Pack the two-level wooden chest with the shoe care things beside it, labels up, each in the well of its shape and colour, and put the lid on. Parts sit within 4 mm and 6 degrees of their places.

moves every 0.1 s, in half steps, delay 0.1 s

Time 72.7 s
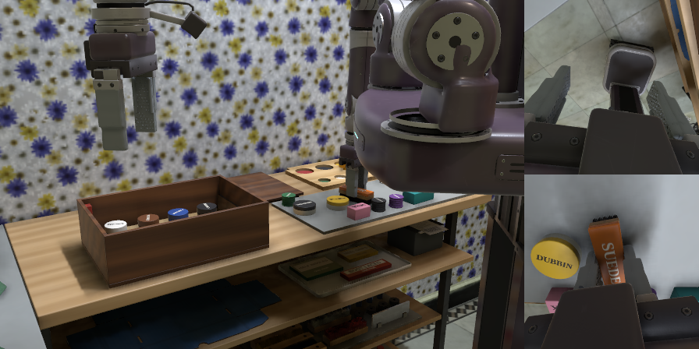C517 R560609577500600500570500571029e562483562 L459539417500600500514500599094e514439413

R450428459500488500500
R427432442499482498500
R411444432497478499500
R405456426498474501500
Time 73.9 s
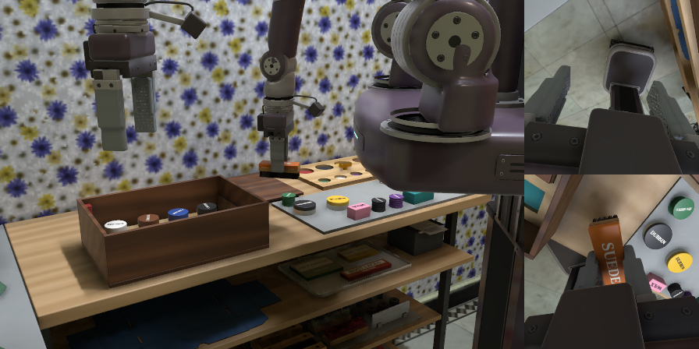C517 R504583535500600502517498599029e525460522 L459539417500600500514500599094e514439413

R398474421496460502500
R398474421496462502500
R398476421498464501500
R398478421498464501500
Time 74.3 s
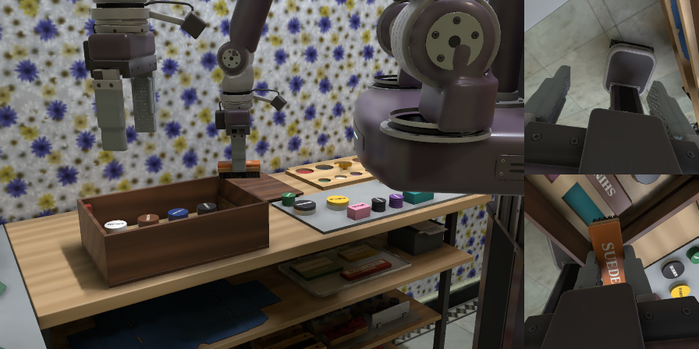C517 R479577516500600501485499599029e517461510 L459539417500600500514500599094e514439413

R396482422499464503500
R396492422499466503500
R399506423499470503500
R403532427499474503500
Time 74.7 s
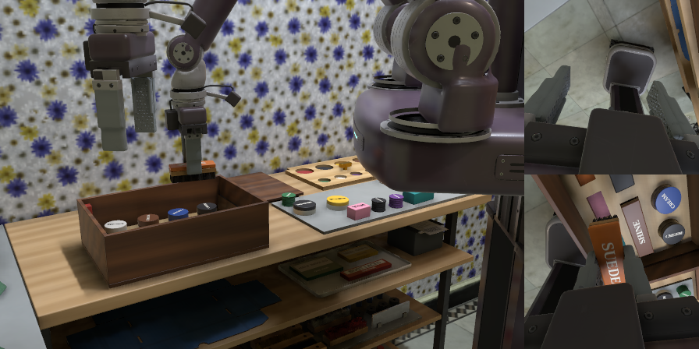C517 R457575499500600502461498592029e506469500 L459539417500600500514500599094e514439413

R414558435499478503500
R436582450497484504500
R459594467497490504500
R480584484499494503500
